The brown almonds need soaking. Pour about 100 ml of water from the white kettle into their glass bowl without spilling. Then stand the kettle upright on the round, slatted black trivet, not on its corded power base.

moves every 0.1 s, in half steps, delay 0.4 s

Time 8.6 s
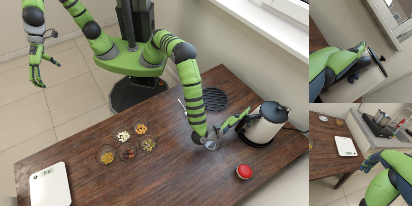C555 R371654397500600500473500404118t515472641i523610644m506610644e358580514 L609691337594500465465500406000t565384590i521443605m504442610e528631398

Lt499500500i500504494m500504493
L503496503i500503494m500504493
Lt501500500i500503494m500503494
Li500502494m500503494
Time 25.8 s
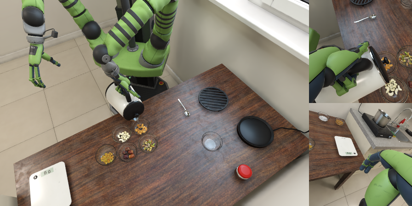C555 R371654397500600500473500404118t515472641i523610644m506610644e358580514 L451680374470585457429450451000t573388591i522464558m505463556e514584442

hold
hold
hold
hold
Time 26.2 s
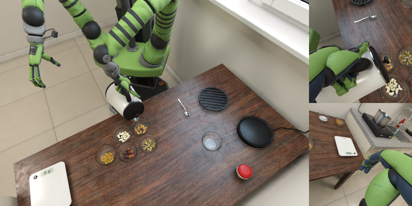C555 R371654397500600500473500404118t515472641i523610644m506610644e358580514 L451680374469585458429450451000t573388591i522464558m505463557e514584443

hold
hold
hold
hold
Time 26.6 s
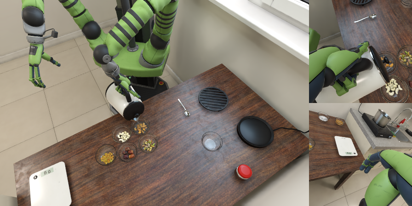C555 R371654397500600500473500404118t515472641i523610644m506610644e358580514 L451680374469585458429450451000t573388591i522464558m505463557e514584443

hold
hold
hold
hold
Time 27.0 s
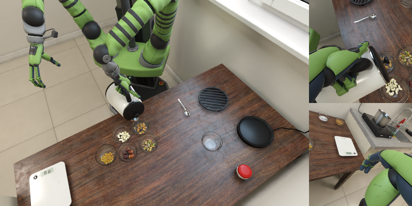C555 R371654397500600500473500404118t515472641i523610644m506610644e358580514 L451680374469585458429450451000t573388591i522464558m505463556e514584443

hold
hold
L497496509503500497500
L494500514497500494500
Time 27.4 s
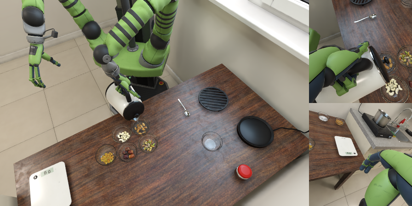C555 R371654397500600500473500404118t515472641i523610644m506610644e358580514 L451680374469585458429450451000t573388591i522464558m505463556e514584443

L489496523493500490500
L487490527490500487500
L489486523491500489500
L493484518494500492500
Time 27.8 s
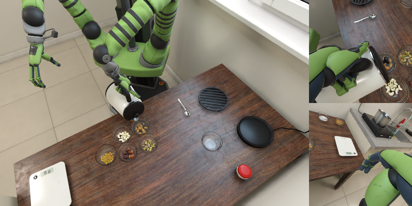C555 R371654397500600500473500404118t515472641i523610644m506610644e358580514 L451680374469585458429450451000t573388591i522464558m505463556e514584443

L496488513499500496500
hold
hold
hold
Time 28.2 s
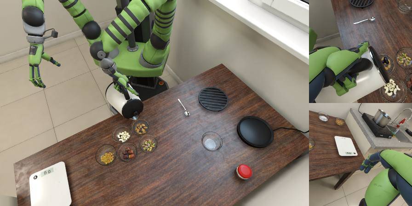C555 R371654397500600500473500404118t515472641i523610644m506610644e358580514 L449680377474584452426451455000t573388591i522464558m505463556e512583444

hold
hold
L503492503
L503494503
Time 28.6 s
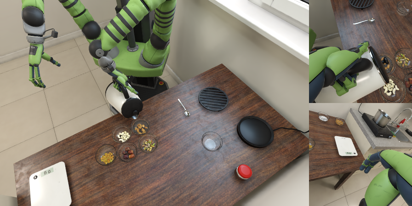C555 R371654397500600500473500404118t515472641i523610644m506610644e358580514 L448679378475582449425451456000t573388591i522464558m505463556e511583445

L503494503504500499500
hold
hold
hold
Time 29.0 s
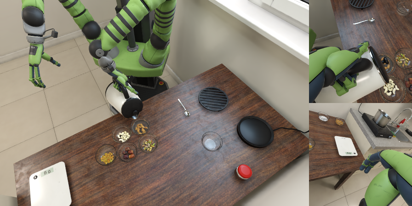C555 R371655397500600500473500404118t515472641i523610644m506610644e358580514 L448679378475582449425451456000t573388591i522464558m505463556e511583445

hold
hold
hold
hold
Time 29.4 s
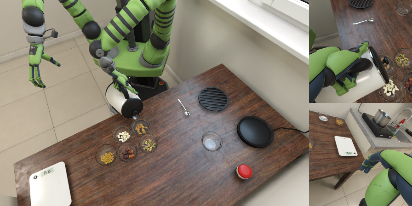C555 R371654397500600500473500404118t515472641i523610644m506610644e358580514 L448680378476582449425451457000t573388591i522464558m505463556e511583445

hold
hold
hold
hold
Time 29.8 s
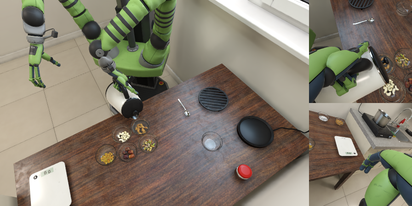C555 R371654397500600500473500404118t515472641i523610644m506610644e358580514 L448680378476582449425451457000t573388591i522464558m505463556e511583445

hold
hold
hold
L506488503503498497500
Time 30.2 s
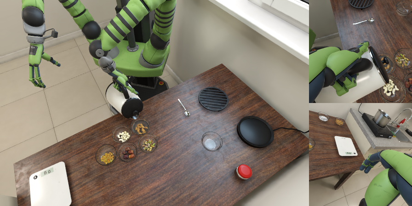C555 R371654397500600500473500404118t515472641i523610644m506610644e358580514 L448680378476582449425451457000t573388591i522464558m505463556e511583445

L510482504500498494500
L517474503496498490500
L524466501491496489500
L531458500486496483500
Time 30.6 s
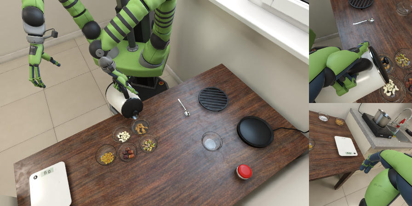C555 R371654397500600500473500404118t515472641i523610644m506610644e358580514 L448680378476582449425451457000t573388591i522464558m505463556e511583445

L537452500481494479500
L545446500477492475500
L552442498474490472500
L559444500474486469500
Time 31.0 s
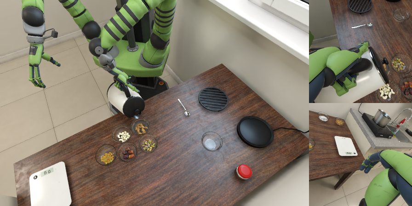C555 R371655397500600500473500404118t515472641i523610644m506610644e358580514 L451677377480580444423452458000t573388591i522464558m505463556e512582446

L564448501474484469500
L568458505477480469500
L572464507479476468500
L578474509481472468500
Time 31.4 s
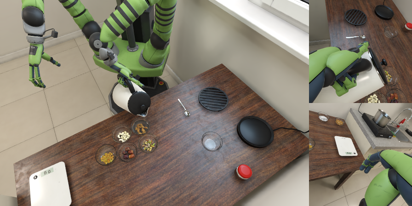C555 R371654397500600500473500404118t515472641i523610644m506610644e358580514 L459669376494573432419457462000t573388592i522464558m505463556e513581450

L581480509484468468500
L584486512484464468500
L585490514486464469500t499499499
L586492512486464469500t494497499
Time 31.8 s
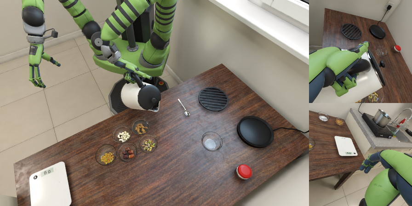C555 R371654397500600500473500404118t515472641i523610644m506610644e358580514 L471662375513561422416465458000t573388592i522464558m505463555e513580452

L586492512486464469500
L588494511486462469500t494497499
L588494511486462469500t494497499
L589494509486462469500t495498499
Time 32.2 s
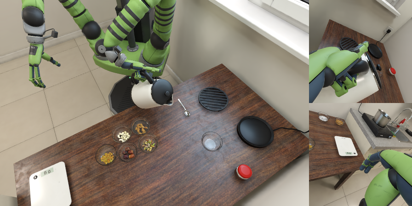C555 R371655397500600500473500404118t515472641i523610644m506610644e358580514 L486660377538548421420474446000t573388591i522464559m505464554e511581450

L589494509487464470500t496498499
L589494509487464470500
L589494509487464470500t498499499
L591498511487464470500e484516465
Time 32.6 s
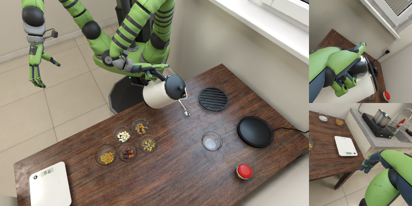C555 R371654397500600500473500404118t515472641i523610644m506610644e358580514 L502659379561532427429480432000t565384590i523464559m506464554e510583445

L592500509488464469500e473516465
L593506511491466469500e459518465
L592512512493466468500e452522461
L592520515496466468500e443530455
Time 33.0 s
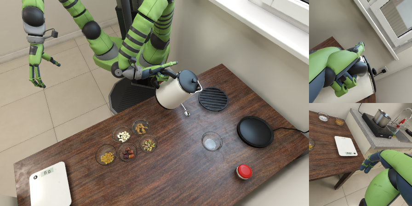C555 R371654397500600500473500404118t515472641i523610644m506610644e358580514 L516658380576517438440484422000t562383589i523464559m506464553e509585440

L593526516498466467500e436540445
L595530518503466469500e427550437
L596534519504466467500e423562427
L595536521505466469500e423578419
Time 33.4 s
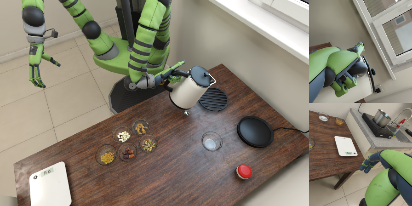C555 R371654397500600500473500404118t515472641i523610644m506610644e358579514 L534659383590496456455487411000t561382589i523464559m506465553e503588434

L595538521505466469500e443590413
L591536519505468472500e473590414
L585532519505472475500
L574526516505476477500
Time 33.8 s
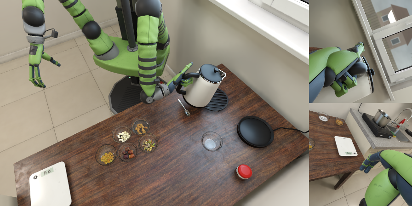C555 R371654397500600500473500404118t515472641i523610644m506610644e358580514 L549664386594480473471492404000t561382589i523463559m506465553e492595424

L559522514506480480500
L545516511504484484500
L531508508504490490500
L520502506504494493500
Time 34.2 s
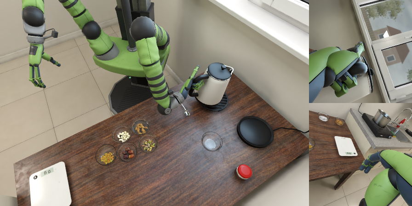C555 R371654396500600500473500404118t515472641i523610644m506610644e358580514 L564670390593465490488496401000t561382589i523463559m506465553e486609411

hold
hold
hold
L500492503
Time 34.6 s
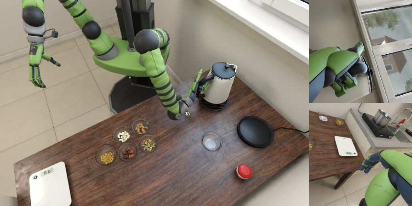C555 R371654397500600500473500404118t515472641i523610644m506610644e358580514 L571673392591459498496497400000t561382589i524463559m506465553e489618403

hold
hold
hold
L499492504
